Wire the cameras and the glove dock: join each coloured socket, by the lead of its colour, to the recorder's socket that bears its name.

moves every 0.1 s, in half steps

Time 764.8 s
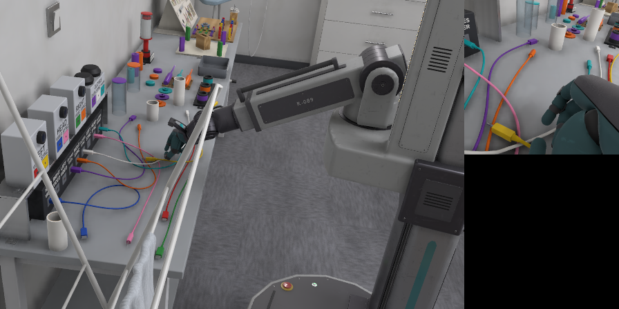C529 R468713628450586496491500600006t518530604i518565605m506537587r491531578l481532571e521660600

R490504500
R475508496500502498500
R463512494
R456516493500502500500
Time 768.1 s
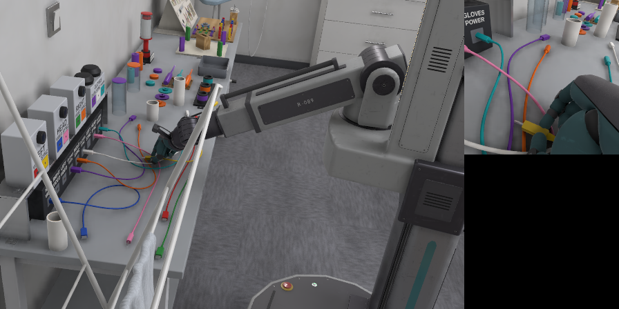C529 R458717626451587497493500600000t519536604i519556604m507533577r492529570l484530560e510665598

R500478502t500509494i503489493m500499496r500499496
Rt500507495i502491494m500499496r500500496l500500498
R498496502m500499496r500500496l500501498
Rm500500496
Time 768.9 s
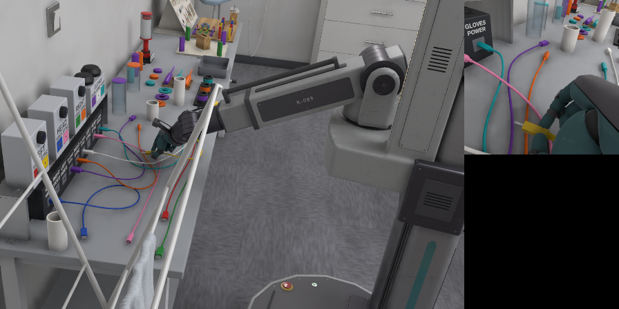C529 R458712626451587497493500600000t518536604i519557604m507532570r492528564l483531556e511661598

R498450502500502500500
R496438501500504500500
R488424500500506498500
R470422501500508498500
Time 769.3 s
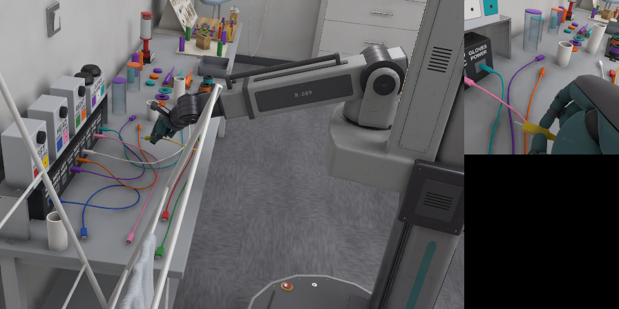C529 R457700626451587498496500600000t518536604i519556604m507532570r492528564l483531556e510650597

R438458502500508498500t500509494i502489492
R410500505500506498500t501510493i503487491
R402526506500504500500t501512492i503486490
R410536505500504500500t502514491i502485489
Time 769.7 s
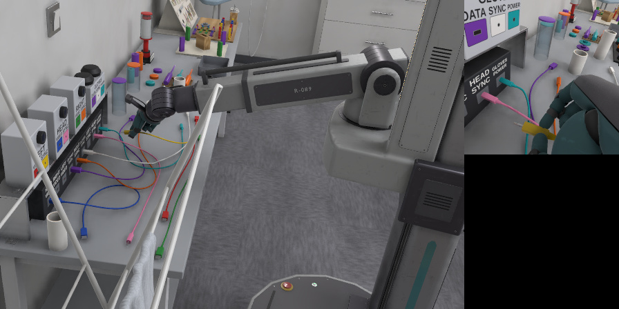C529 R438698627452588500501500600000t517536604i519556604m507532570r492528564l483531556e492648597

R426536504t502515490i504483488
R438536506t502516489i504483487
R446538507
R448538507t502512493i503487491m500500499r500500498
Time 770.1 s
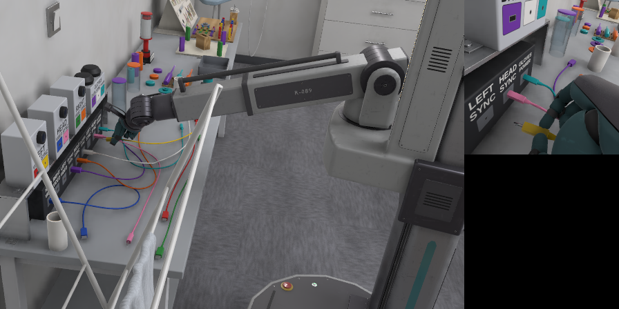C529 R425706628452588501502500600000t517536604i519556604m507532570r492528564l483531556e477655598

R454534506t501507495i502491494
R464530504
R482518503
Ri501490494
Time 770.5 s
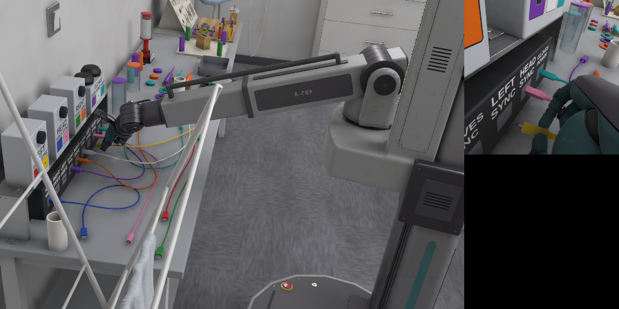C529 R419711628452588501502500600000t517536605i520556604m507532569r492528564l483531556e470661598

R500498502
hold
hold
hold
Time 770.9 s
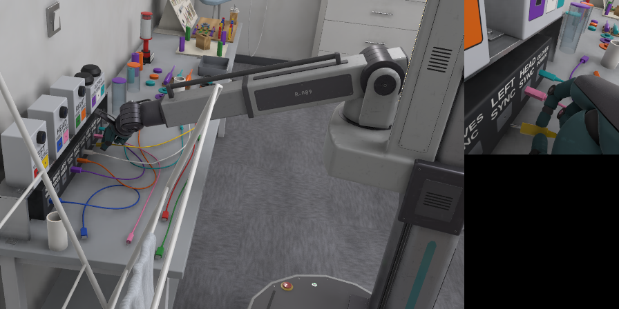C529 R419711628452588501502500600000t517536605i523556604m507532569r492528564l483531556e470661598

hold
Rt503506495i498491494
Rt503505496i498492495
Rt502504496i497493495
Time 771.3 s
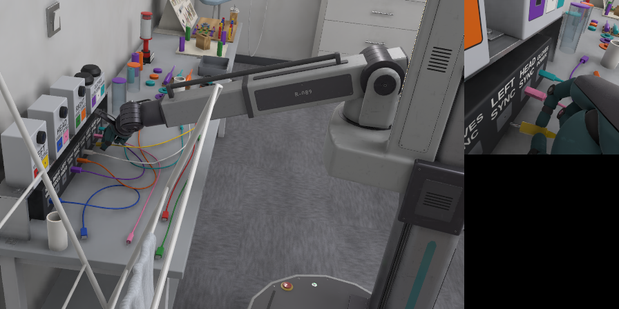C529 R419711628452588501502500600000t518536605i523556604m507532569r492528564l483531556e470661598

Rt501504497i497493496m500500501r499501499l500500502
Rt501503497i499494496m500500502r499501500
Ri501494497m500500503l501500503
Rm500501503r500501501l501500503
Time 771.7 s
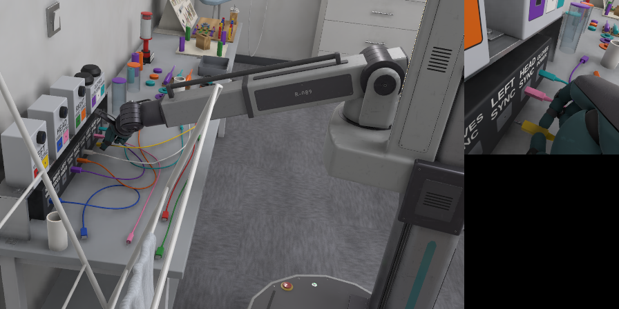C529 R419711628452588501502500600000t519536605i519557605m507532572r492529565l483531557e470661598

Rm500501503l501500504
Ri501493496r500500501
Rt500504497i502492495m500499500r500500498l501500501
Rm500500498r500500497l501500499
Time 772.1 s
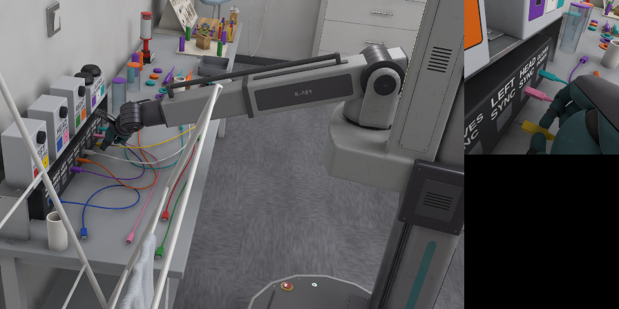C529 R419711628452588501502500600000t519536604i519557605m507533574r492529567l483531559e470661598

Rm500500497r500500496
Rl500500499
hold
hold
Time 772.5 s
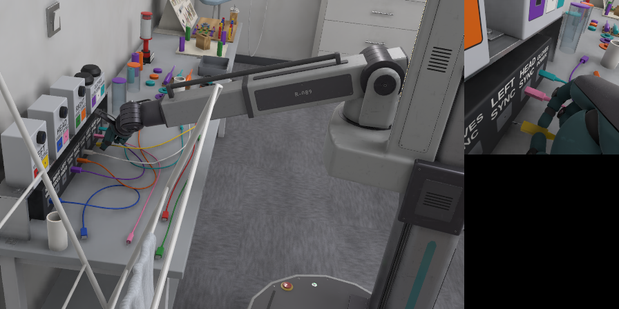C529 R419711628452588501502500600000t519536604i521557604m507533571r492529565l483531557e470661598

hold
hold
hold
hold
R494500501500508500500
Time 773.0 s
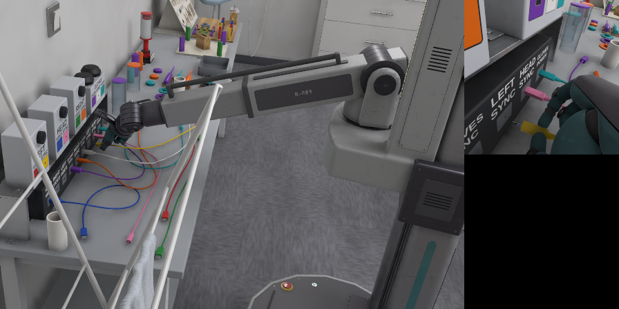C529 R419711628452588501502500600000t519536604i521557604m507533571r492529564l483531557e470661598

R490498500500512500500
R488498498500510500500
R488498500500506500500
R488500502
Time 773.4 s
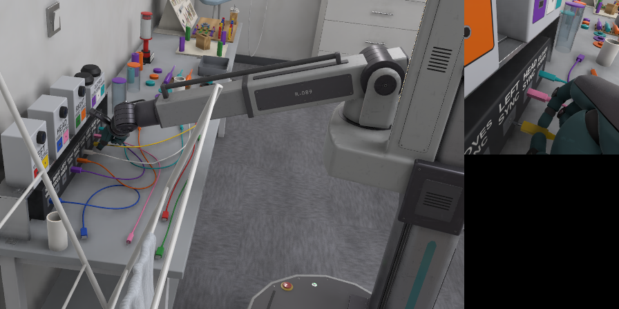C529 R417710628452588504509500600000t519536604i521557604m507533571r492529564l483531557e465661597

R490500504
R494500503
hold
R498500500
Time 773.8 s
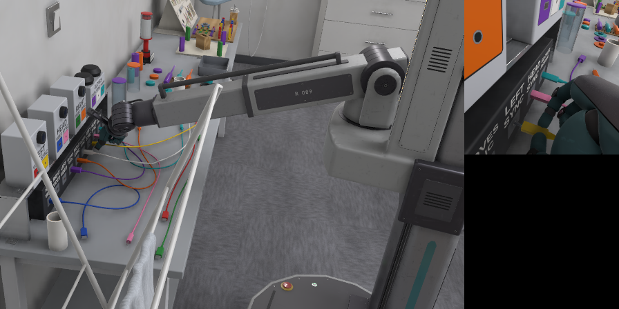C529 R415710628452588504509500600000t519536604i521557604m507533571r492529564l483531557e464661597

hold
Rt500505497i500491493
R496502503501500504500t501507496i501489492
R494504503499500508500i501490493
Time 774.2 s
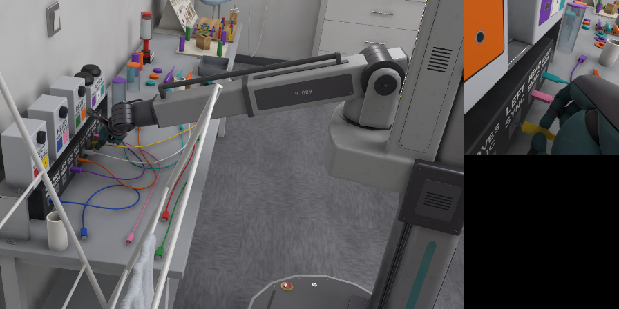C529 R415711628451587504509500600000t518536604i519556604m507533571r492529564l483531557e464661597

R492502501m500500499l501500500
R488502502t502509495i503489493
Rt502510494i503487492
R492502503t502512493i503486490
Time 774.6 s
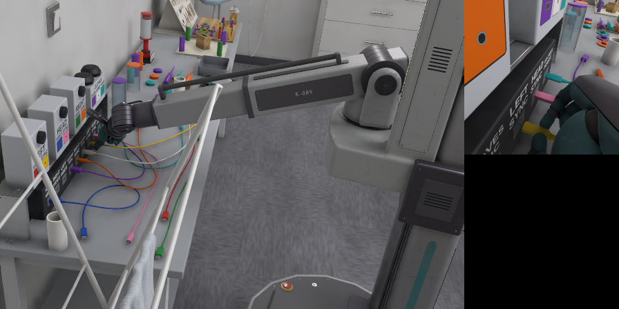C529 R414711628449586504509500600000t518536604i519556604m507533570r492529564l483531557e464662597

Rt502514492i503485489
Rt503515491i504484488
Rt503516490i504483487
hold
